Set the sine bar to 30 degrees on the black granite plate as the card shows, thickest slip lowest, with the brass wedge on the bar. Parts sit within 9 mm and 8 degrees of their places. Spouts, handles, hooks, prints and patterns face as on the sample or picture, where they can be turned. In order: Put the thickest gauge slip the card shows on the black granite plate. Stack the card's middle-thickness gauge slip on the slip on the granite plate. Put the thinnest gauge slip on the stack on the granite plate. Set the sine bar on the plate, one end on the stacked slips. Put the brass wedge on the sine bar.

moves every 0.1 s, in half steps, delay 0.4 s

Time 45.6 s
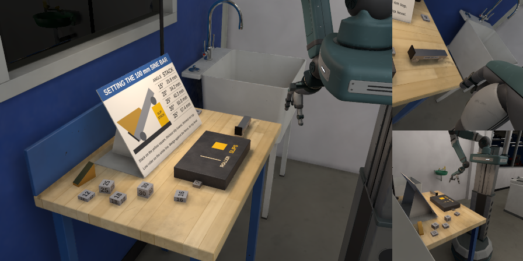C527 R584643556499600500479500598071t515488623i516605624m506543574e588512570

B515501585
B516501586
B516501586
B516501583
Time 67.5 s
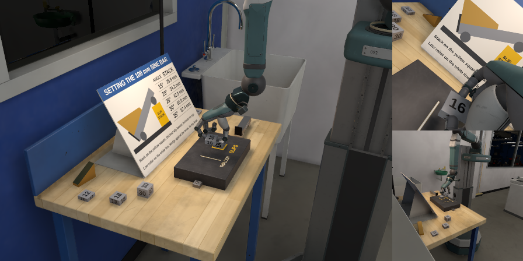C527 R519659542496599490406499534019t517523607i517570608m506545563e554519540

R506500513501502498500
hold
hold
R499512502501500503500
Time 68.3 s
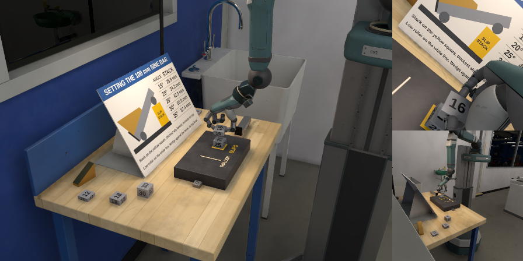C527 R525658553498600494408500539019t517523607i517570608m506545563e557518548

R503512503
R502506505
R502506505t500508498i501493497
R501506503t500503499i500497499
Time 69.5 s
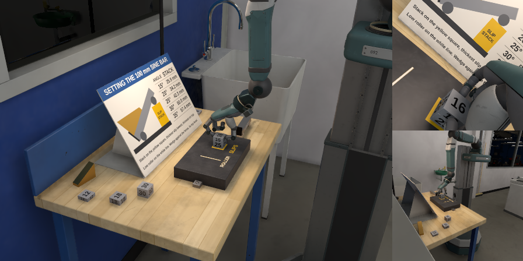C527 R525666554496600495408498539027t516518607i517575608m506544564e556526549

Rm500500503
hold
hold
R499480502t500498500i500502499
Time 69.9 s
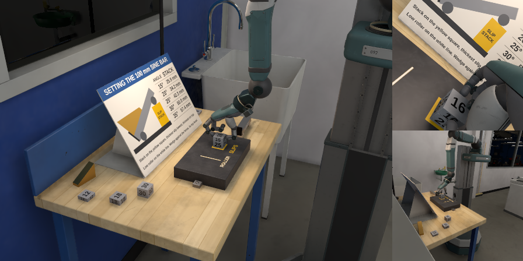C527 R525666554496600495408498539027t516517607i516576608m506543572e556526549

R499462510500502500500
R495458538504504499500i500502500
R491468569507504498500
R487476591511504498500
R487480603512502496500
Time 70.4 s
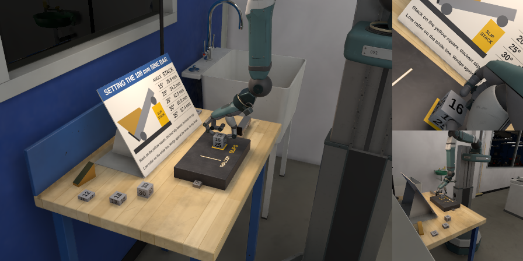C527 R525662555496600495408498539029t516516607i516577607m506543574e556522549

R487484608515502495500
R487484608515502495500
R487486608515500495500
R487488610515500495500
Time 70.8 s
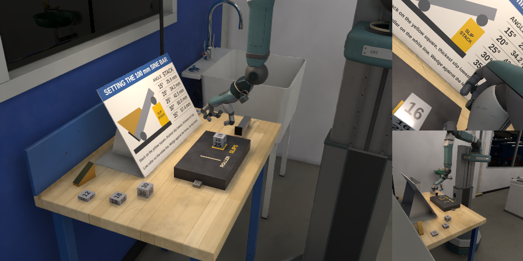C527 R523657569497600501409497541030t516516607i516578608m506543574e559518555

R487490610513500494500
R485492609513498494500
R481494608513496494500
R477496606513494494500
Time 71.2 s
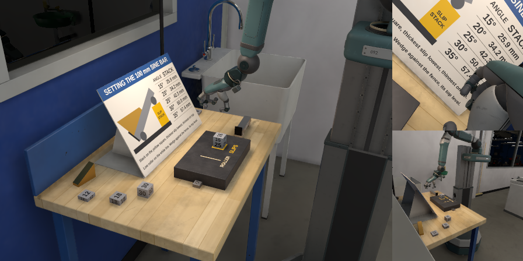C527 R519654594501599511409497541030t516516607i516578608m506543574e566517567

R472500604513494494500
R467506601513492494500
R460514594513490494500
R457518580513490494500
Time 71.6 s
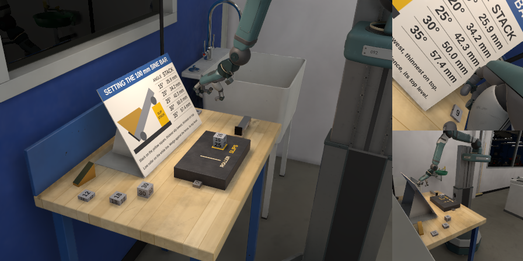C527 R516653613505598519408497540030t516516607i516578608m506543574e569520573

R463518561510492495500
R471514545508494496500
R483508524
hold
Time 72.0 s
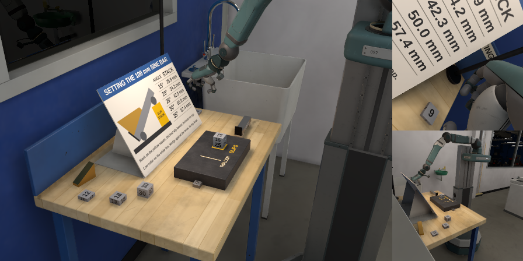C527 R509655633509596528406499534030t516516607i516578608m506543574e572530578

hold
hold
hold
hold
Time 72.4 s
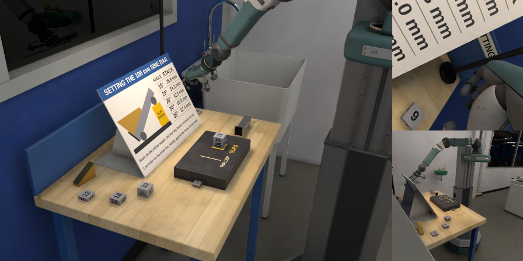C527 R504657641510594532405500531030t516516607i516578608m506543574e572542579

R500510500e500510500
R500526500e500528500
R502542501e500542500
R500544500e500544500
R500538500e500538500
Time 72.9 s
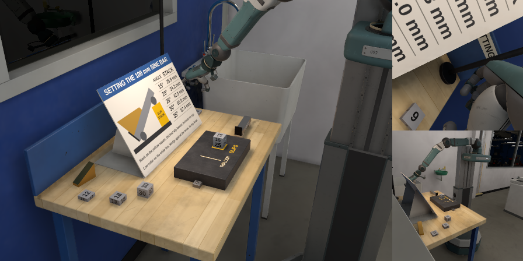C527 R504657641510594532405500531030t516516607i516578608m506543574e572543579

R500520500e500520500
hold
hold
hold
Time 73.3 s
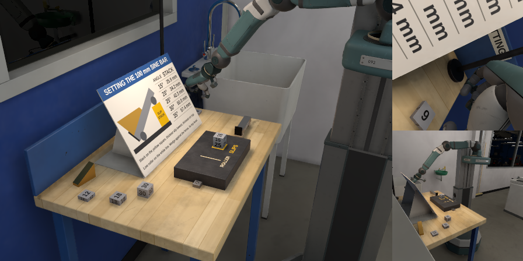C527 R504666641510594532405500531030t516516607i516578608m506543574e572551579

hold
R501520503
R504540508500502500500
R508558513498504499500
R507560515497506501500
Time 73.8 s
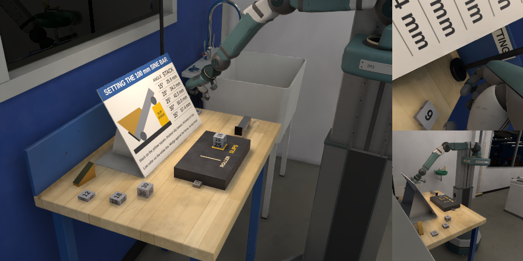C527 R504667641510594532405500531030t516516607i516578608m506543574e573552579

R506556508
R501544503t501505500i501494500
R501528498t501512499i501488500
R500514500i501488500
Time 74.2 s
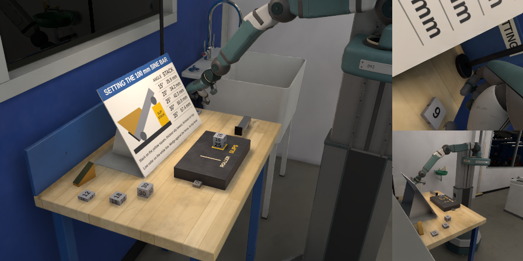C527 R505674643511594531405500532030t516516607i516578608m506543574e574560579

Rt500502500i500499500
Rt500500499i500498498m500500498
R501504498t500505498i501494496m500500497
Rt501507497i502492496m500500497
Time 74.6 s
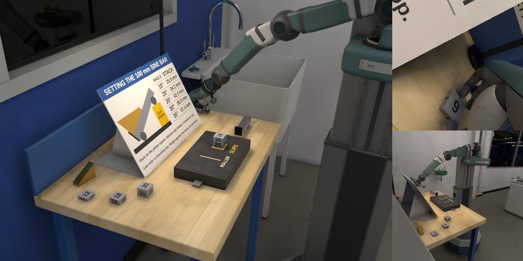C527 R506683644511595530406500534019t517523607i517570608m506543574e577574577

Rt501507498m500500497
Rt501510498i501490498m500500497
R500500500m500500497
R500490500i501490497m500500497
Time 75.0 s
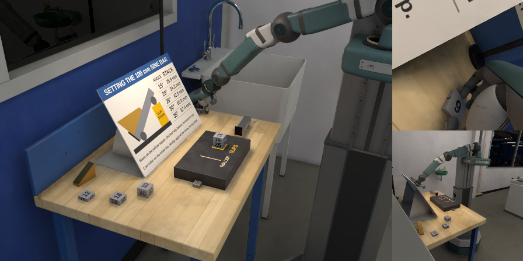C527 R505683644511595530406500534019t516523606i517570607m506543572e577574577

R501478498
R505460491499502502500m500500497
R516450474497504501500
R530442451492506504500
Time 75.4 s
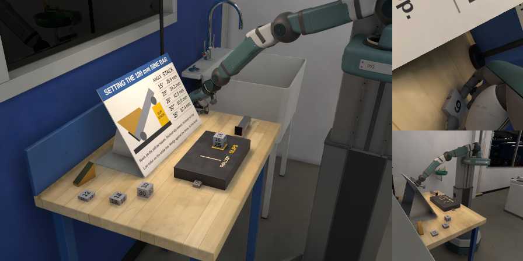C527 R505683644511595530406500534018t516523606i517570607m506543569e577574577

R542444430490508505500t501510496m500501498
R545450416489510507500
R541460408487508506500
R534468404488506504500
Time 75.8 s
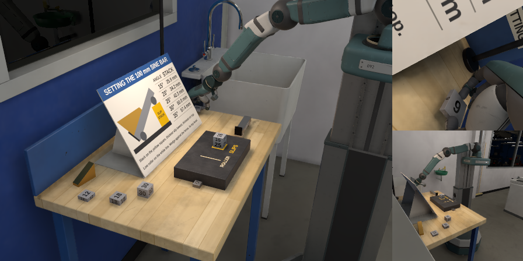C527 R507677642510595529406499535018t516523607i517569608m506543565e574561579

R527472399488506504500
R521476397487504506500
R518480396488502504500
R516482395488502504500
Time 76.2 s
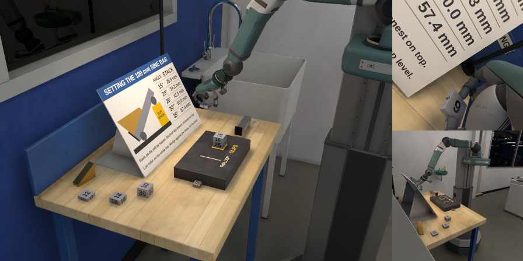C527 R515667625507597523408497540019t517523607i517569608m506544563e571539578

R514482395488500504500
R513484392488500504500
R510484393488498504500
R511486391486498504500
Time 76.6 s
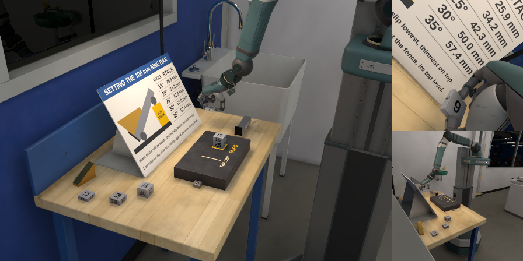C527 R520661602503599514410497543019t517523607i517569608m506544563e568525569

R510484393487496502500
R511486398489496502500
R509486408489496502500
R508490424491496501500
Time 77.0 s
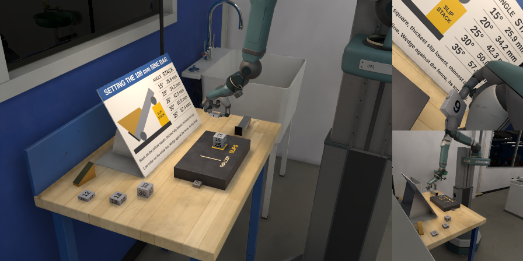C527 R523658581500600505409498542019t517523607i517569608m506544563e564519560

R505492443493496502500
R501496466
R501498485
hold
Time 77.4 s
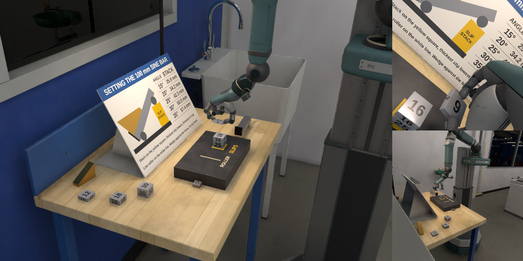C527 R525656563498600498409499541019t517523607i517569608m506544563e562516552

hold
R496514499499500497500
R494530500499498497500
R496534501
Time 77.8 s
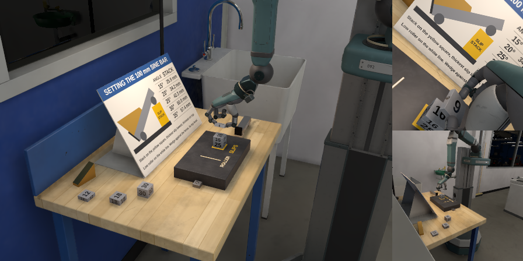C527 R526654555498600495408500539019t517523607i517569608m506544563e561514548

R497528501
R501518498
R499512496
R499508496500498500500
